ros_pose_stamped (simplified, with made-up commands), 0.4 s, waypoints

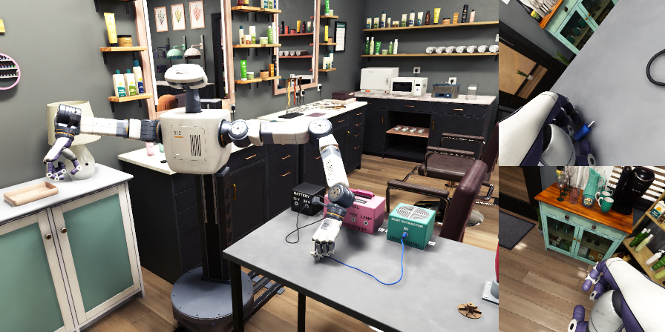R 600 -219 303, 1 40 -92, 89 -42 -17, 12, tips 18 28 106, 18 67 108, 6 43 74, -10 40 66, -21 39 59. L 423 615 -3, 8 13 -99, -83 55 0, 14, tips 18 -27 106, 17 -68 107, 7 -43 73, -10 -40 62, -21 -39 57. Camera 1487 656 693, -91 -26 -32, -26 97 -3
right_pose: {position: {x: 0.6003, y: -0.2195, z: 0.3026}, orientation: {x: -0.835, y: -0.511, z: -0.112, w: 0.172}}
right_gripper: {position: 0.0124}
right_thumb: {thumb_x: 0.0176, thumb_y: 0.0275, thumb_z: 0.1062}
right_index: {index_x: 0.0178, index_y: 0.0666, index_z: 0.1075}
right_middle: {middle_x: 0.0064, middle_y: 0.0431, middle_z: 0.0738}
right_ring: {ring_x: -0.0099, ring_y: 0.0401, ring_z: 0.0658}
right_little: {little_x: -0.0213, little_y: 0.0388, little_z: 0.0594}
left_pose: {position: {x: 0.4228, y: 0.6154, z: -0.0031}, orientation: {x: -0.471, y: 0.879, z: 0.037, w: 0.065}}
left_gripper: {position: 0.0139}
left_thumb: {thumb_x: 0.0177, thumb_y: -0.0268, thumb_z: 0.1063}
left_index: {index_x: 0.0171, index_y: -0.0683, index_z: 0.1074}
left_middle: {middle_x: 0.0065, middle_y: -0.0433, middle_z: 0.0728}
left_ring: {ring_x: -0.0102, ring_y: -0.0400, ring_z: 0.0621}
left_little: {little_x: -0.0214, little_y: -0.0390, little_z: 0.0574}

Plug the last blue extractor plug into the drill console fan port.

right_pose: {position: {x: 0.6004, y: -0.2194, z: 0.3026}, orientation: {x: -0.835, y: -0.511, z: -0.112, w: 0.171}}
right_gripper: {position: 0.0125}
right_thumb: {thumb_x: 0.0176, thumb_y: 0.0272, thumb_z: 0.1059}
right_index: {index_x: 0.0179, index_y: 0.0666, index_z: 0.1076}
right_middle: {middle_x: 0.0065, middle_y: 0.0437, middle_z: 0.0733}
right_ring: {ring_x: -0.0099, ring_y: 0.0402, ring_z: 0.0657}
right_little: {little_x: -0.0210, little_y: 0.0388, little_z: 0.0590}
left_pose: {position: {x: 0.4206, y: 0.6114, z: -0.0047}, orientation: {x: -0.466, y: 0.877, z: -0.054, w: -0.102}}
left_gripper: {position: 0.0132}
left_thumb: {thumb_x: 0.0175, thumb_y: -0.0271, thumb_z: 0.1059}
left_index: {index_x: 0.0172, index_y: -0.0668, index_z: 0.1074}
left_middle: {middle_x: 0.0065, middle_y: -0.0436, middle_z: 0.0746}
left_ring: {ring_x: -0.0101, ring_y: -0.0400, ring_z: 0.0660}
left_little: {little_x: -0.0210, little_y: -0.0389, little_z: 0.0587}
